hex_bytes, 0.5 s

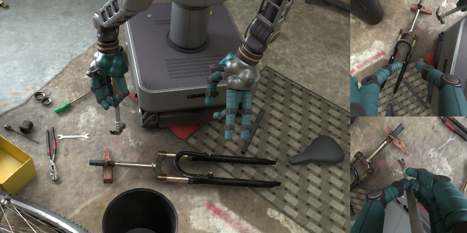R -180 1201 1086, 5 96 -28, -81 20 55, 0, tips 0 -11 230, 37 4 231, 0 13 234, -37 13 235. L 219 1050 944, -34 93 -14, -37 1 93, 40, tips 0 36 232, 37 -164 206, 0 -33 235, -37 -164 206. Camera 1402, 5 76 65, 100 -7 0

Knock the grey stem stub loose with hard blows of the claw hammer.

7B68498288207F97C3FFF8008008008008008008008008008008008007FB7FC7FB800800800CC6800800800800800800800800800800800800
